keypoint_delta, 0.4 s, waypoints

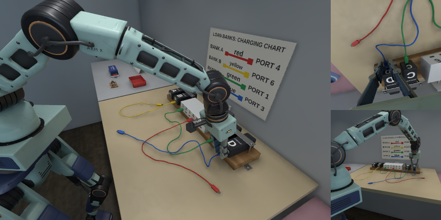R 186 452 397, 25 96 12, -41 0 91, 20. Base. Camera 1368, -1 56 83, 100 3 0

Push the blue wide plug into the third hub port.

R459460509506500493470505506
